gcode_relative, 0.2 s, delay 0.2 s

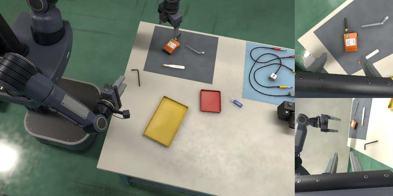R 511 -96 181, 17 95 -26, 20 -29 -94, 30. L 628 253 139, -1 0 -100, 79 -61 0, 85. Camera 714 -572 1133, -9 41 -91, 97 24 1

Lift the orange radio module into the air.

T1 G91 G1 X6.1 Y15.9 Z-3.5 A6.9 B12.7 C-0.6 S30.2
T2 G91 G1 X3.5 Y-0.7 Z-14.9 A-0.1 B0.0 C4.0 S80.0
